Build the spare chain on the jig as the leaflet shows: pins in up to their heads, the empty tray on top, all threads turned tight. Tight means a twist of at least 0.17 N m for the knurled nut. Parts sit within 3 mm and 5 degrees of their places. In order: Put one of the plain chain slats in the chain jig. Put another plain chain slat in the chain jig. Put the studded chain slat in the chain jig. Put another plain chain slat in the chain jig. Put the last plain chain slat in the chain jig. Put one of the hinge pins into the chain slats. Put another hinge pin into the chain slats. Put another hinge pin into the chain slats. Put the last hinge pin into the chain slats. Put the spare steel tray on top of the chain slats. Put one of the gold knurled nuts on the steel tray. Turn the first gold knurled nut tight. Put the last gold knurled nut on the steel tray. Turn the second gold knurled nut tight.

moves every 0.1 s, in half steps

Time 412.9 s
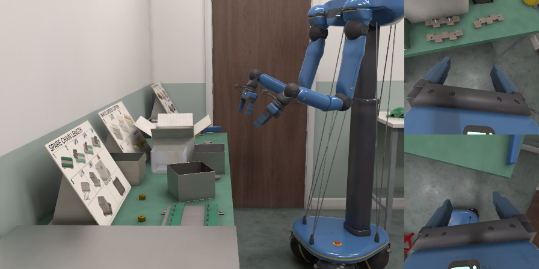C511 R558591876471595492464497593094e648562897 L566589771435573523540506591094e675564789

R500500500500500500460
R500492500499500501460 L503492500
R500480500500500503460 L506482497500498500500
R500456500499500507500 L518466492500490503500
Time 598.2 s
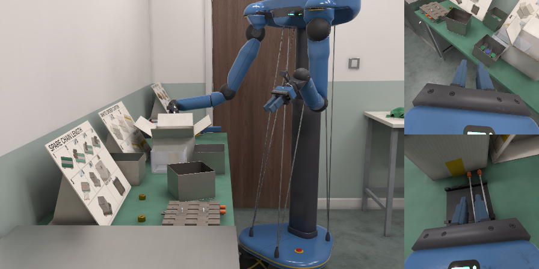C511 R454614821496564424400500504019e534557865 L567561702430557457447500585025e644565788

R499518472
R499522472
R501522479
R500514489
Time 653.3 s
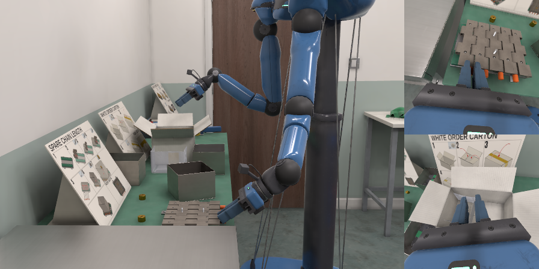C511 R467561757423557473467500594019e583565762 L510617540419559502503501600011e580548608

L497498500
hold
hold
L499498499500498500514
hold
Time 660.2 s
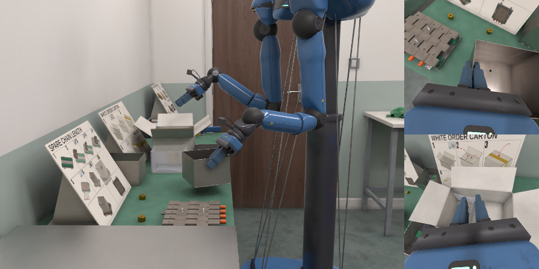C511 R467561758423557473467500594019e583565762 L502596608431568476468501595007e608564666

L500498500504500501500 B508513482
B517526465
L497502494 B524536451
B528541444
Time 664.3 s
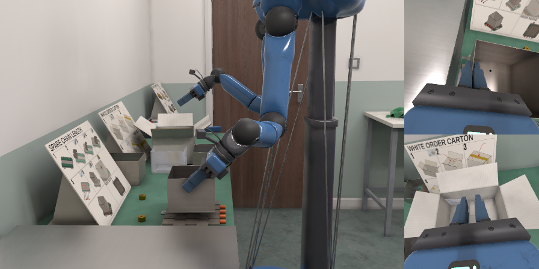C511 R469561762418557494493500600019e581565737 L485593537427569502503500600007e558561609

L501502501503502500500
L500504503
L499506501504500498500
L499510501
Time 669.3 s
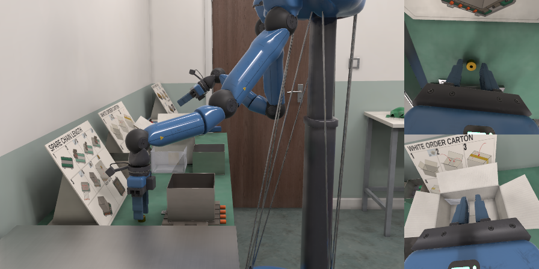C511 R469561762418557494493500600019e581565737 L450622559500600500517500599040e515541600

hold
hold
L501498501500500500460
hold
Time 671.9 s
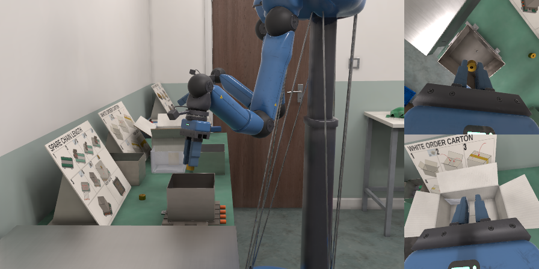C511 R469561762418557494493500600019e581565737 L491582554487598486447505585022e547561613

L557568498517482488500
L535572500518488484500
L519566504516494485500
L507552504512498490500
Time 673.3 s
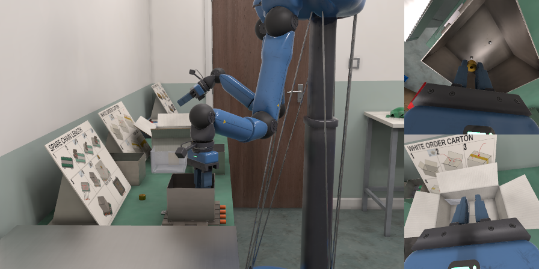C511 R469561762418557494493500600019e581565737 L498604555500600500441500581022e550561613

L500530500
L499534499
L499530499500502500500
L500522500
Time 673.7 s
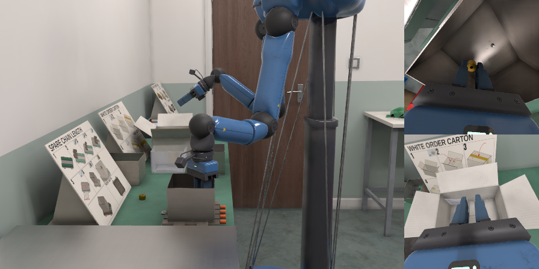C511 R469561762418557494493500600019e581565737 L498611554500600500442500581022e550562614

L500516500500500500500
L500510500
L500504500
hold
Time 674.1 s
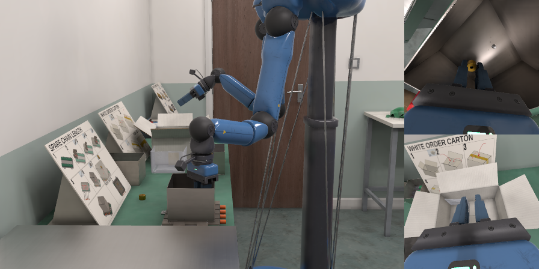C511 R469561762418557494493500600019e581565737 L498612554500600500442500581022e550562614

hold
L500502500500546500500
L499502501500592500500
L499502501500606500500
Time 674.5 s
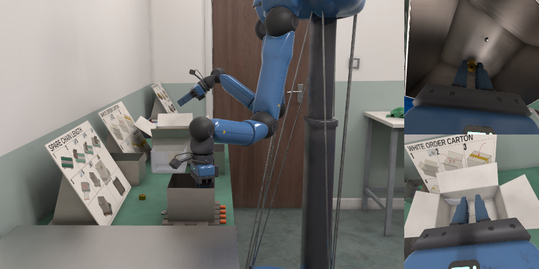C511 R469561762418557494493500600019e581565737 L498612555500600500472500596022e550562614

L499502501501608501500
L499502501500610500500
L499502501500610500500
L499502501501610499500
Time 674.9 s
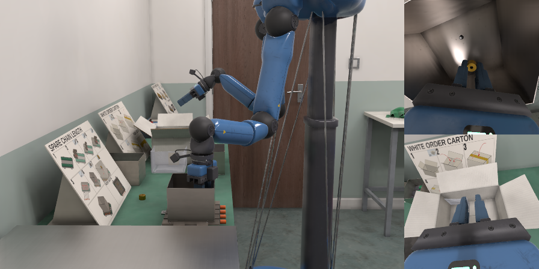C511 R469561762418557494493500600019e581565737 L498612555500600500561500579022e550562614

L500502500500610500500
L499502501501610501500
L499502501501608501500
L499502501500608500500
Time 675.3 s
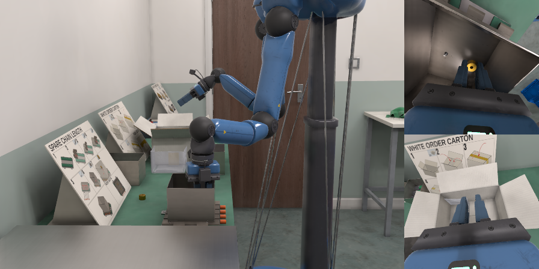C511 R469561762418557494493500600019e581565737 L498612555500600500598500518022e551562614

L497502500500610500500
L497502500500610500500
L497502500500610500500
L497502500500610500500
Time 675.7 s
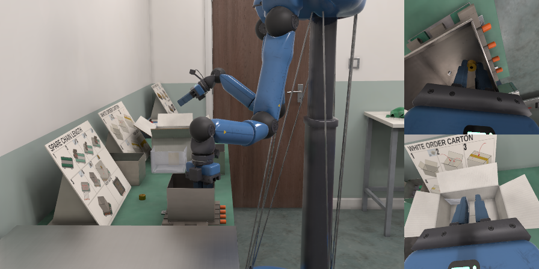C511 R469561762418557494493500600019e581565737 L498612555500600500579500439022e551562614

L499502501500610500500
L499502501500610500500
L499502501500610500500
L499502501501608501500
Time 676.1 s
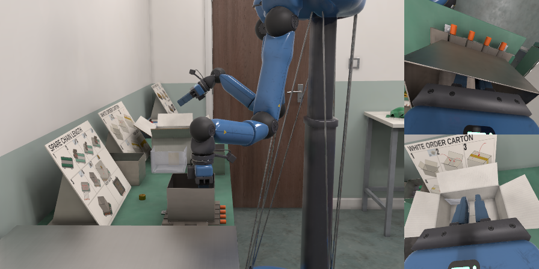C511 R469561762418557494493500600019e581565736 L498612555500600500508500400022e551562614

L499502501501608501500
L499502501500610500500
L499502501500610500500
L499502501500610500500
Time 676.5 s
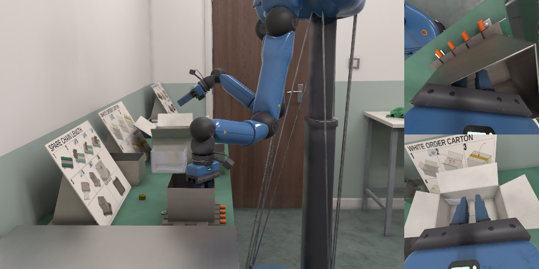C511 R469561762418557494493500600019e581565737 L498612554500600500425500434022e551562614

L499502501500610500500
L499500501500610500500
L499500501500610500500
L499500501500610500500
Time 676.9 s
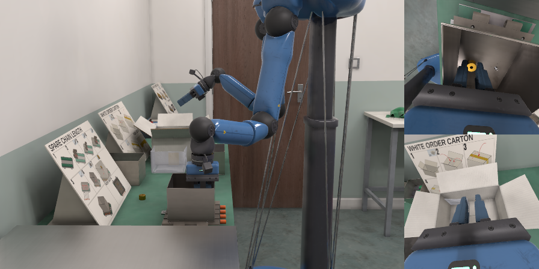C511 R469561762418557494493500600019e581565737 L498612554500600500400500502022e551562614

L499500501500600500500
L500500500500562500500
hold
hold
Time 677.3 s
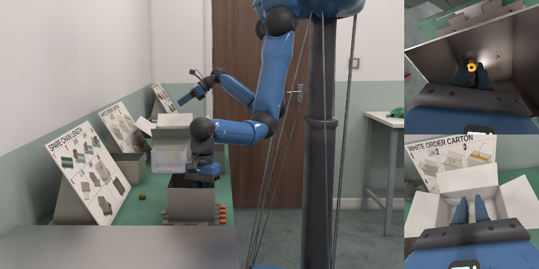C511 R469561762418557494493500600019e581565737 L498612554500600500413500549022e550562614

hold
L500500500500500500510
L500500500500500500508
hold
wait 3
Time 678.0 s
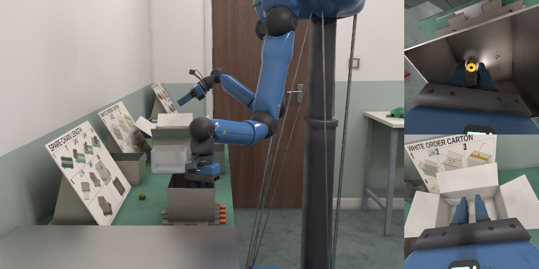C511 R469561762418557494493500600019e581565737 L498613554500600500413500549030e550562614

L501502501500492500500
L500502503500476500500
L500502503500452500500
L500500500500420500500
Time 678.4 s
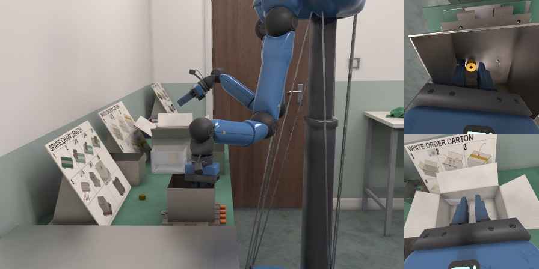C511 R469561762418557494493500600019e581565737 L498613555500600500402500522030e551562614

L500500500500400500500
L500500500500396500500
L500500500500396500500
L500500500500394500500
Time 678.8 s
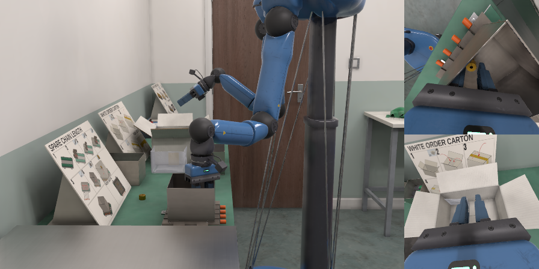C511 R469561762418557494493500600019e581565737 L498613555500600500417500445030e551562614

L500498500500394500500
L500498500500394500500
L500500500500396500500
L500500500500396500500
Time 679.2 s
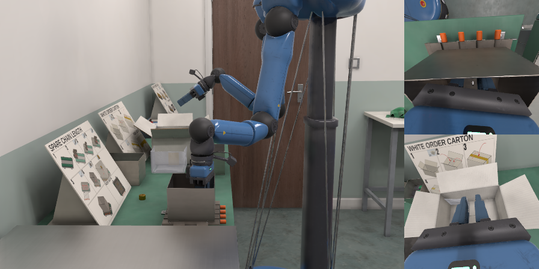C511 R469561762418557494493500600019e581565737 L498613555500600500483500401030e550562614

L500500500500394500500
L500500500500394500500
L500500500500396500500
L501498501500396500500
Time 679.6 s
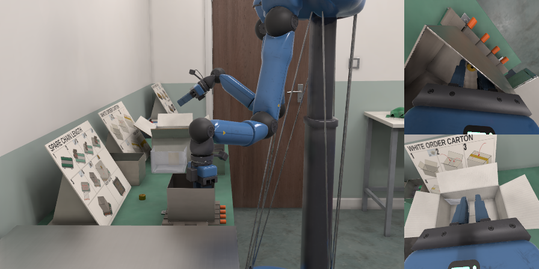C511 R469561762418557494493500600019e581565737 L497613555500600500560500420030e550562614

L501498501500394500500
L500500500500394500500
L500500500500396500500
L500500500500396500500
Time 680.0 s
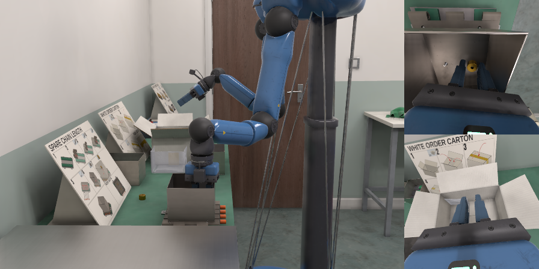C511 R469561762418557494493500600019e581565737 L498613555500600500598500479030e550562614

L500500500500394500500
L500500500500394500500
L500500500500396500500
L501498499500396500500
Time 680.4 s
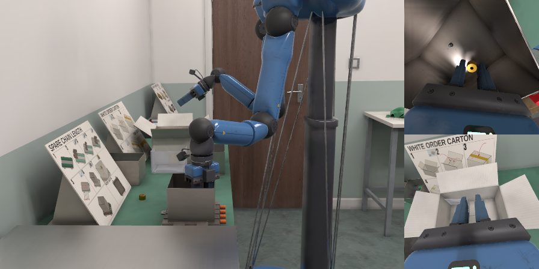C511 R469561762418557494493500600019e581565737 L497613555500600500582499557030e550562614

L501498499500394500500
L500500500500394500500
L499500501500394500500
L500500500500396500500
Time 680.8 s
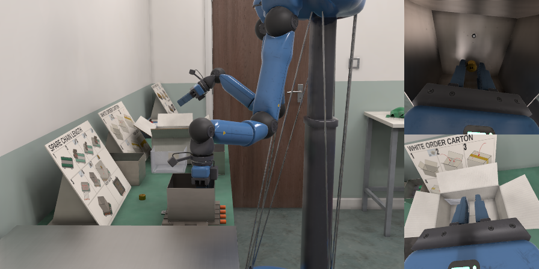C511 R469561762418557494493500600019e581565737 L497613555500600501505499600030e550562614

L500500500500396500500
L501500501499394499500
L501500501499420499470
L500500500500462500500
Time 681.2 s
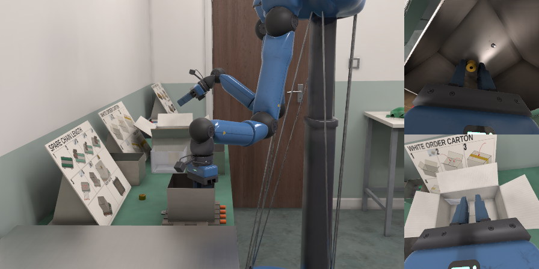C511 R469561762418557494493500600019e581565737 L498613555500600500442500582030e550562614

hold
L500498500
hold
hold
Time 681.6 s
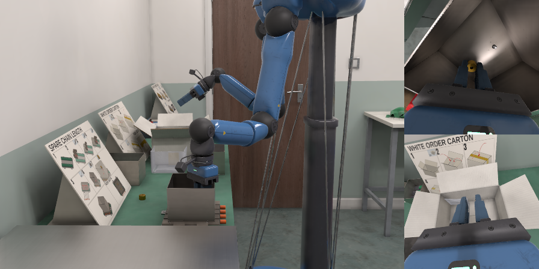C511 R469561762418557494493500600019e581565737 L498613555500600500441500581021e550562614

L500498500500526500500
L500498500500570500500
L500498500500598500500
L500498500501606501500
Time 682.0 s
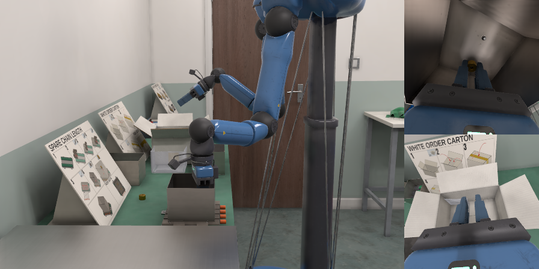C511 R469561762418557494493500600019e581565737 L498613555500600500493500600021e550562614

L500498500501608501500
L500498500500608500500
L500498500500608500500
L500498500501608501500
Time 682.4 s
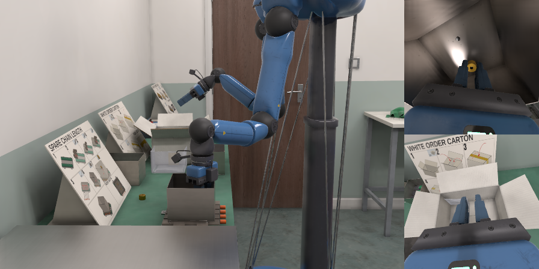C511 R469561762418557494493500600019e581565737 L498613555500600500569500572021e550562614

L500498500501608501500
L499498501500608500500
L499498501500608500500
L499498501501608501500
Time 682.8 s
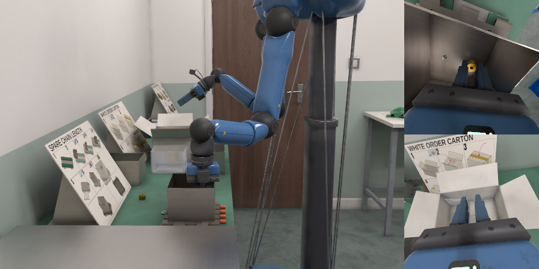C511 R469561762418557494493500600019e581565737 L498613555500600500600500497021e551562614

L500498500500608500500
L499498501500608500500
L499498501500608500500
L497498500500608500500
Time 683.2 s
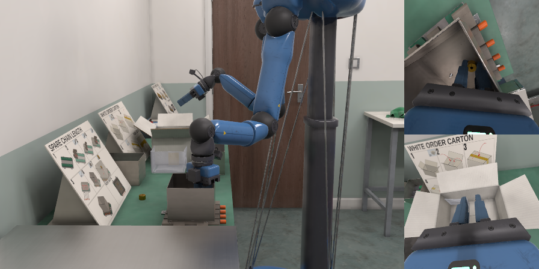C511 R469561762418557494493500600019e581565737 L498613555500600500565500424021e551562614

L497498500501608501500
L497498500501608501500
L499498501500608500500
L499498501500608500500
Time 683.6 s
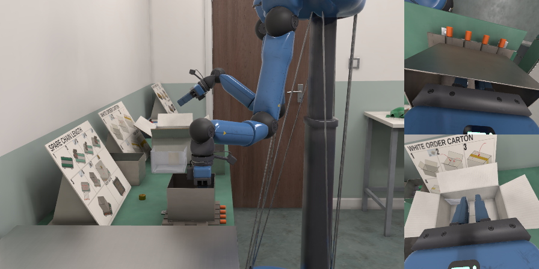C511 R469561762418557494493500600019e581565737 L498613555500600500487500401021e551562614

L499498501501608501500
L499498501501608501500
L499498501500608500500
L497498503500608500500
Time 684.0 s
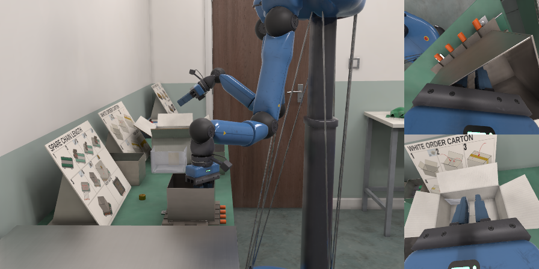C511 R469561762418557494493500600019e581565737 L498613555500600500418500443021e551562614

L497498503501608501500
L499498501501608501500
L499496501500608500500
L499496501500608500500
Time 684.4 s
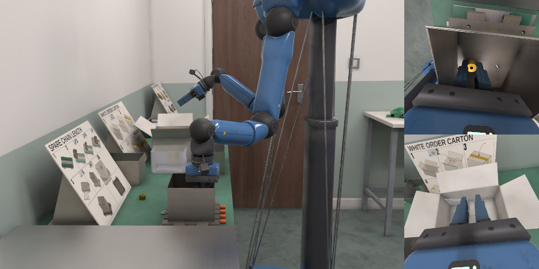C511 R469561762418557494493500600019e581565737 L498613555500600500403500523021e551562614

L499498501501584501500
L499498501500540500500
hold
hold
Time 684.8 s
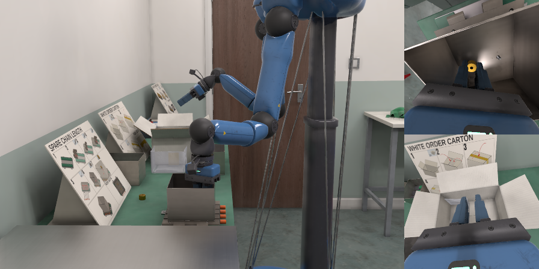C511 R469561762418557494493500600019e581565737 L498613555500600500413500549021e551562614

L499496501500498500510
L499496501500498500509
hold
hold
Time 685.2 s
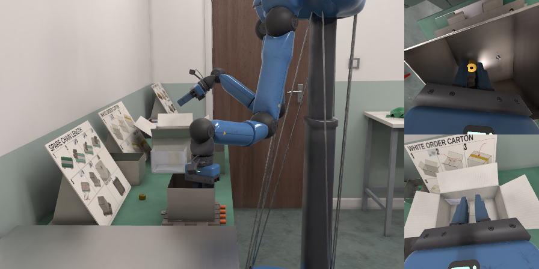C511 R469561762418557494493500600019e581565737 L498613555500600500413500549029e551562614

hold
hold
L501502499500494500500
L501502499500458500500
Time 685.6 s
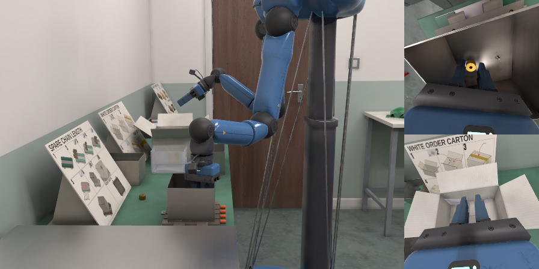C511 R469561762418557494493500600019e581565737 L497613555500600500410500543030e550562614

L501500501500416500500
L501498501500396500500
L500498500500392500500
L500500500500392500500
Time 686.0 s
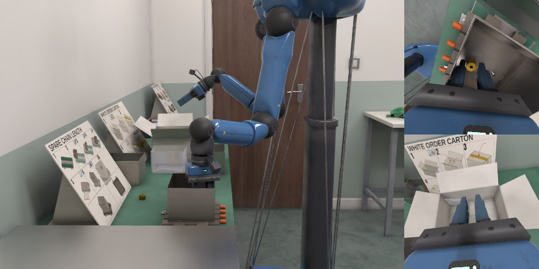C511 R469561762418557494493500600019e581565737 L498613555500600500403500476030e551562614

L500500500500394500500
L500500500500394500500
L500500500500392500500
L500500500500392500500
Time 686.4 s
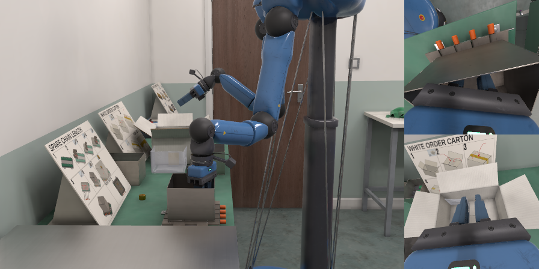C511 R469561762418557494493500600019e581565737 L498613555500600500462500408030e551562614

L500498500500392500500
L500498500500392500500
L500500500500392500500
L500500500500392500500
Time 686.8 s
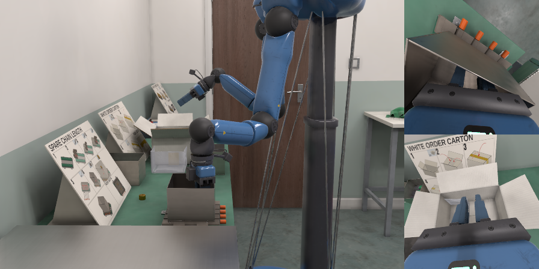C511 R469561762418557494493500600019e581565737 L498613555500600500543500410030e551562614

L500500500500392500500
L500500500501392501500
L500498500501392501500
L501498501500392500500
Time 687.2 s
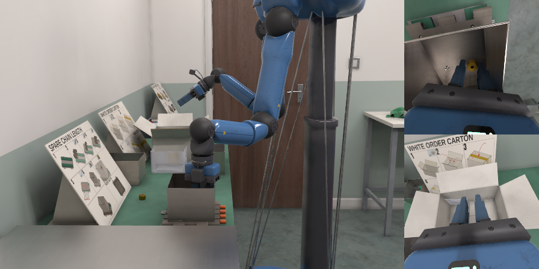C511 R469561762418557494493500600019e581565737 L497613555500600500592500462030e551562614

L501500501500392500500
L500500500500394500500
L500500500500392500500
L500500500500392500500
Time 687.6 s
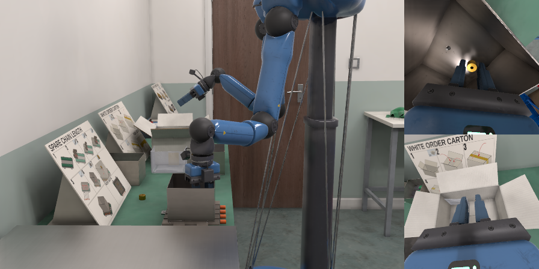C511 R469561762418557494493500600019e581565737 L498613555500600500586500552030e551562614

L500500500500392500500
L500498500500392500500
L500498500500392500500
L500500500500392500500
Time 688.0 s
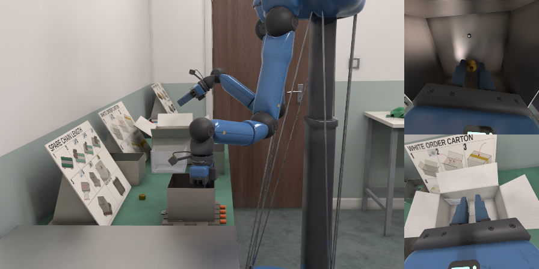C511 R469561762418557494493500600019e581565737 L498613555500600500519500598030e550562614

L500500500500392500500
L500500500500392500500
L500500500500398500471
L500500500500436500500
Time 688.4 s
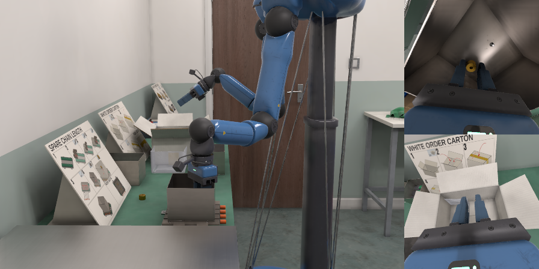C511 R469561762418557494493500600019e581565737 L497613555500600500445500584030e550562614

L500498500500478500500
L500498500500496500500
hold
L501500501
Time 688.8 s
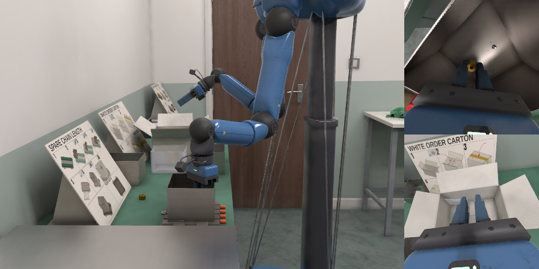C511 R469561762418557494493500600019e581565737 L498613555500600500441500581022e550562614

L501500501500506500500
L501500501500542500500
L501500501500584500500
L501500501500604500500
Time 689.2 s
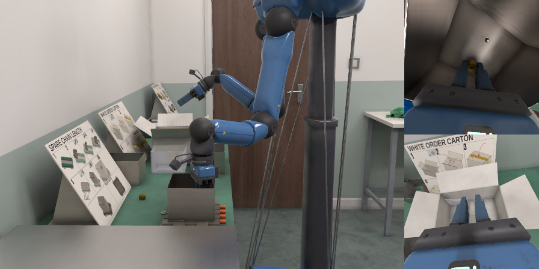C511 R469561762418557494493500600019e581565737 L498613555500600500481500598022e551562614

L500500500500608500500
L500500500500608500500
L500500500500608500500
L500500500500608500500
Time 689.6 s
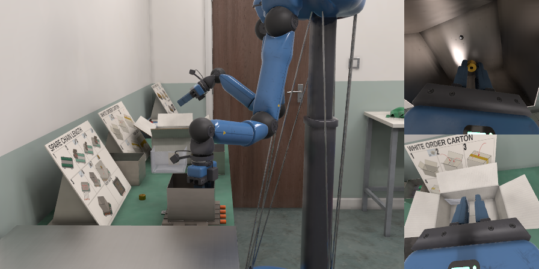C511 R469561762418557494493500600019e581565737 L498613555500600500560500580022e550562614

L500500500500608500500
L500500500500608500500
L500500500500608500500
L499500499500608500500
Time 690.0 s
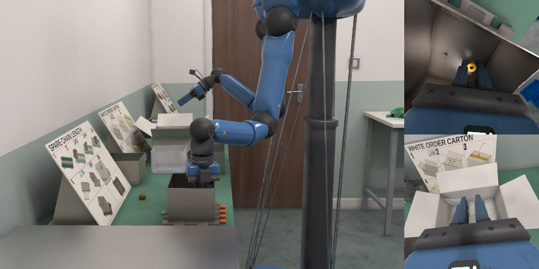C511 R469561762418557494493500600019e581565737 L498613555500600500600500509022e551562614

L499500499500608500500
L499500499500608500500
L499498499500608500500
L499498499500606500500
